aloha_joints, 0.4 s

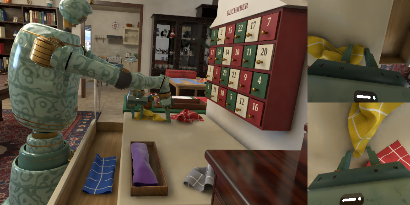R joints 84 -9 -74 40 81 -94 -100, 672 17 767, 22 -3 -98, 7 100 -1, 48. L joints 77 23 -79 99 102 -109 5, 497 53 765, -2 -7 -100, -97 22 0, 37. Torso joints 223. Base. Camera 443 -1159 1118, 12 97 -21, 99 -11 6
[1.349, 0.399, -1.385, 1.726, 1.787, -1.895, 0.088, 0.33, 1.470, -0.149, -1.296, 0.697, 1.416, -1.646, -1.738, 0.44, 0.223, 0.000, 0.000, 0.000]

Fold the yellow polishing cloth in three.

[1.341, 0.399, -1.386, 1.721, 1.774, -1.888, 0.080, 0.33, 1.466, -0.156, -1.299, 0.679, 1.408, -1.630, -1.751, 0.44, 0.223, 0.000, 0.000, 0.000]
